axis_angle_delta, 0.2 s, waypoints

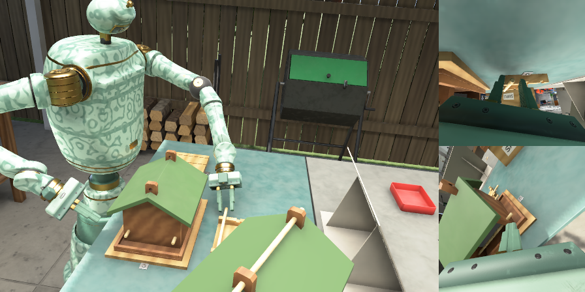R 277 -435 958, 83 15 -53, -20 -82 -54, 0. L 579 -135 881, 30 -70 -64, 95 17 26, 30. Base. Camera 831 -1139 1608, -25 87 -43, 95 31 6

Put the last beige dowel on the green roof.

right position: 0.0 0.0 0.0
left position: 0.2 -0.4 -0.4; rotation: 0.28 -0.76 0.59 0.2
base: 0.0 0.0 0.0
